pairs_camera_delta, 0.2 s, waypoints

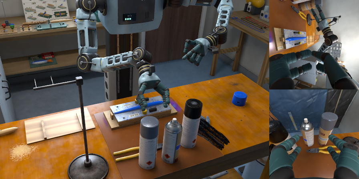R 80 57 1069, 22 88 -43, -96 12 -24, 74, tips 19 -45 131, 19 45 131, -19 45 131, -19 -45 131. L 233 -148 1280, -81 52 -26, -27 -74 -62, 0, tips 1 0 132, 19 -13 106, -19 -13 105, -19 13 106. Base. Camera 824, 2 -84 -55

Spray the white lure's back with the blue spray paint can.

R: position x=-12 y=-12 z=+4 rotation rx=+0.1 ry=+0.1 rz=+0.4 grip=-1 thumb thumb_x=+0 thumb_y=+0 thumb_z=+0 index index_x=+0 index_y=+0 index_z=+0 middle middle_x=+0 middle_y=+0 middle_z=+0 ring ring_x=+0 ring_y=+0 ring_z=+0 | L: position x=+0 y=+0 z=+0 rotation rx=+0.0 ry=+0.0 rz=+0.0 thumb thumb_x=+0 thumb_y=+0 thumb_z=+0 index index_x=+0 index_y=+0 index_z=+0 middle middle_x=+0 middle_y=+0 middle_z=+1 ring ring_x=+0 ring_y=+0 ring_z=+0 | base forward=+0 left=+0 turn_left=+0.0
